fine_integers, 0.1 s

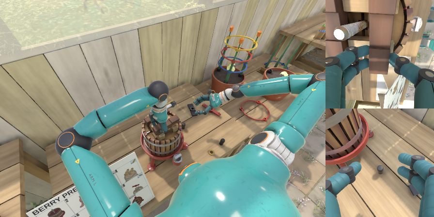R 453 -305 224, 50 58 -64, 76 -65 1, 57, tips 0 -38 145, 12 37 147, -12 36 146. L 406 -16 317, 6 -2 -100, -100 0 -6, 25, tips 0 20 145, 12 -21 146, -12 -21 146. Base. Camera 58 182 905, 55 -35 -75, -55 -84 -1
45273,-30513,22389,-23225,-10842,-11011,5741,0,-3803,14504,1152,3653,14660,-1151,3643,14639,40564,-1627,31679,-21948,22031,-869,2474,0,2043,14457,1151,-2132,14608,-1152,-2148,14616,0,0,0

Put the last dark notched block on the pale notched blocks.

45258,-30510,22385,-23225,-10842,-11010,5784,0,-3776,14505,1152,3616,14662,-1152,3682,14639,40357,-1829,31588,-21561,21471,-1774,1013,0,-320,13404,1151,41,13746,-1152,-112,13857,-8,0,0
